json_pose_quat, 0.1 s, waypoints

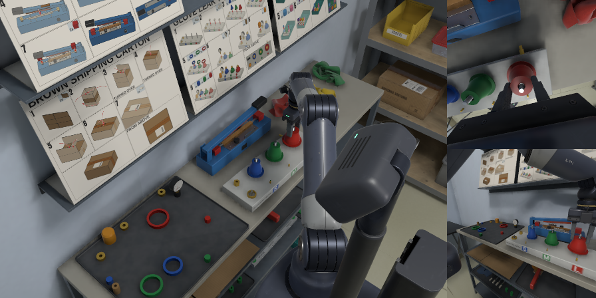R 450 -476 943, 0 0 -100, -1 -100 0, 42. Base. Camera -157 665 2114, 45 -54 -71, -77 -64 0
{"arm": {"position": [0.450, -0.476, 0.943], "rotation": [0.002, -1.000, 0.007, 0.001], "gripper": 0.042}, "base": [0.000, 0.000, 0.000]}

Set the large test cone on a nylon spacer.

{"arm": {"position": [0.450, -0.476, 0.944], "rotation": [0.003, -1.000, 0.007, 0.002], "gripper": 0.056}}
